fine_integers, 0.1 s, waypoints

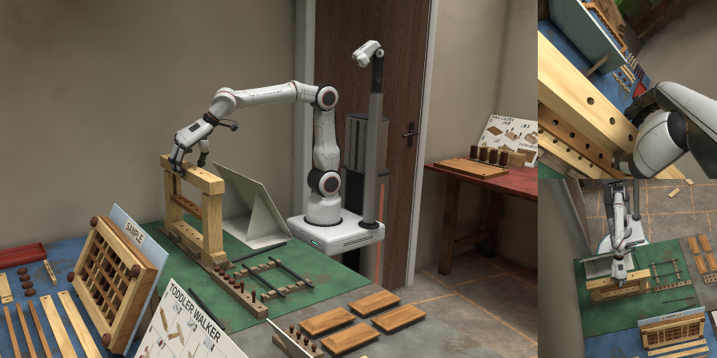R 620 -120 1086, 1 -26 -96, 100 0 1, 49, tips 21 31 176, 34 102 178, 8 102 178, -15 61 80, -31 59 72. Base. Camera 1351 1583 1595, -52 -81 -29, -84 54 0
62030,-12017,108589,20742,20763,-2712,4931,2104,3136,17649,3357,10188,17778,837,10207,17820,-1471,6067,7975,-3106,5921,7212,0,0,0

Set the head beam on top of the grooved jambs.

62020,-12053,108230,20773,20812,-2727,3476,2328,7235,16355,3146,8119,17275,770,8035,17077,-1425,6044,7901,-3005,5871,7258,16,20,1
